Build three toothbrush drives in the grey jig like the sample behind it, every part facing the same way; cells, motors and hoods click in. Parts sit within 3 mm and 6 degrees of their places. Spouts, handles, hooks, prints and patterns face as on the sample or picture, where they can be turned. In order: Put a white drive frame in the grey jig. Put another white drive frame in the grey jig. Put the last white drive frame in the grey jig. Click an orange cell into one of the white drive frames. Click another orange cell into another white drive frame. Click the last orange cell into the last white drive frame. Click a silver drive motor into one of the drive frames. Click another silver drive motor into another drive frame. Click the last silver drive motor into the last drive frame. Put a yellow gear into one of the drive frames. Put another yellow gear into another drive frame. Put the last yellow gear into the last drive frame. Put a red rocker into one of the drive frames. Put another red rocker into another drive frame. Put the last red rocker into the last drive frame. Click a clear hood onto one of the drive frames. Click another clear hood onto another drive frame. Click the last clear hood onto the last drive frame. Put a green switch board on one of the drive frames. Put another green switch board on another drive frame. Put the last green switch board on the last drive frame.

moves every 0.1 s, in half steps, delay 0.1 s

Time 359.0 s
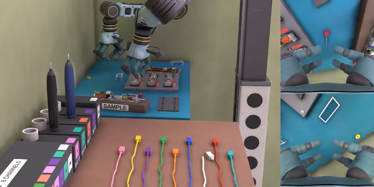C518 R460619733496600505435501424023t519480609i519520609m481519609r481481609e529561763 L492615661482598510454500411023t518520609i519480609m481480609r481519609e516540583

R431522427498400506500
R454524448498430504500
R475526469498458504500
R489524484
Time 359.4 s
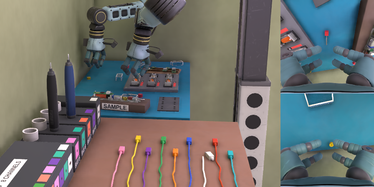C518 R449623721493600501485500401023t519480609i519520609m481519609r481481609e519556755 L492615660482598510455501411023t518520609i519480609m481480609r481519609e516540583

R498520494
hold
R502506500
hold
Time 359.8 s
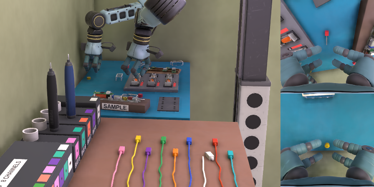C518 R448626720492600501490500400023t519480609i519520609m481519609r481481609e519556753 L492615660482598510454501411023t518520609i519480609m481480609r481519609e516540583

hold
R502502500
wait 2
R502510500
R502518502502498500500
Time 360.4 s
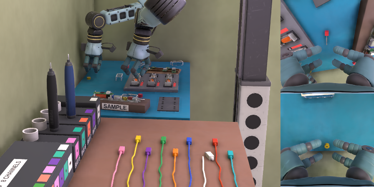C518 R448627720491600500490499400023t519480609i519520609m481519609r481481609e519556753 L492615660482598510454501411023t518520609i519480609m481480609r481519609e516540583

R504532502
R504538502
R502534500
R502524500
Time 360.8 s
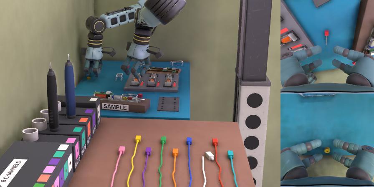C518 R448632720492600501491500400023t519480609i519520609m481519609r481481609e519556751 L492615660482598510454501411023t518520609i519480609m481480609r481519609e516540583

hold
R502506500
hold
hold
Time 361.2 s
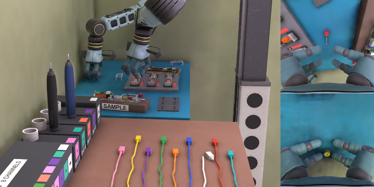C518 R448634720492600501491500400023t519480609i519520609m481519609r481481609e519556750 L492615660482598510454501411023t518520609i519480609m481480609r481519609e516540583

hold
Rt500505500i500495500m500495500r500505500
hold
Rt500505500i500495500m500495500r500505500
Rt500505500i500495500m500495500r500505500
Rt500505500i500495500m500495500r500505500
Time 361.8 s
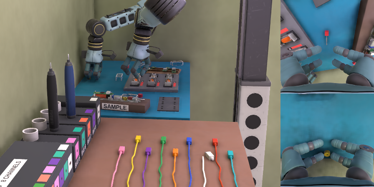C518 R448634720492600501491500400014t519485609i519515609m481515609r481485609e519556750 L492615660482598510454501411023t518520609i519480609m481480609r481519609e516540583

Rt500505500i500495500m500495500r500505500
Rt500505500i500495500m500497500r500503500
Rt500505500i500495500m500501500r500499500
Rt500504500i500495500
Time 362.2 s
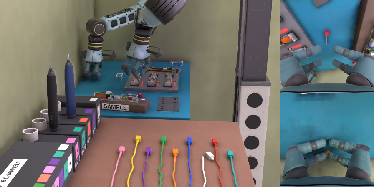C518 R448634720491600501491500400002t519492609i519510609m481510609r481490609e519556750 L492615660482598510454501411023t518520609i519480609m481480609r481519609e516540583

Rt500501499i500499499m500498499r500502499
Rt500501499i500498498m500496499r500504499
hold
Rt500501499
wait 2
R510502500
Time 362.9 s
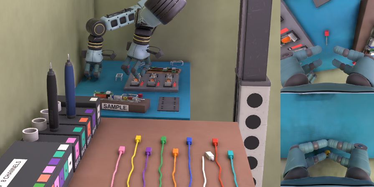C518 R448634720491600501491500400000t519494609i519507609m481510609r481490609e519556750 L492615660482598510454501411023t518520609i519480609m481480609r481519609e516540583

R520502499
R534502499
R546502498
R552502496
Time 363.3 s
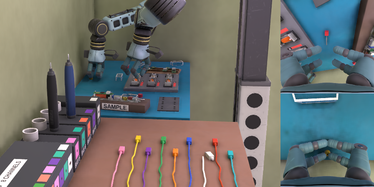C518 R451634720491600501491501400000t519494609i519507609m481510609r481490610e521557752 L492615660482598510454501411023t518520609i519480609m481480609r481519609e516540583

R554502496
R548502496
R542502496
R530504499
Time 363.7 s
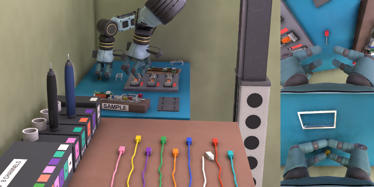C518 R460634719491600501491501400000t519494609i519507609m481510610r481490610e527561757 L492615660482598510454501411023t518520609i519480609m481480609r481519609e516540583

R518504499
hold
hold
R502504500
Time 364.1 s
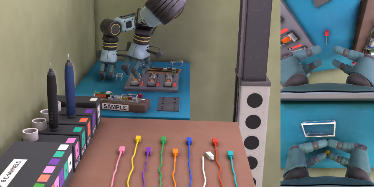C518 R463634718491600501491500400000t519494609i519507609m481510609r481490610e530562759 L492615660482598510454501411023t518520609i519480609m481480609r481519609e516540583

hold
hold
hold
hold
hold
hold
R502502500
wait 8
Rt500500499i500499499m500497498r500503498
Rt500495500i500504500m500502499r500498499
Rt500490500i500510500m500507499r500493499
Rt500488501i500512501m500509500r500491500
R502500500
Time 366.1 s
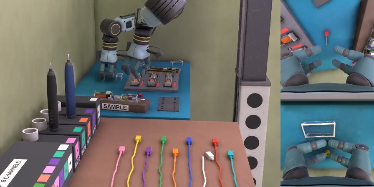C518 R463634718492600501491500400010t519487609i519513609m481514609r481486609e530562759 L492615660482598510454501411023t518520609i519480609m481480609r481519609e516540583

Ri500505500
Rm500502500
hold
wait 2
R494490502500506502500
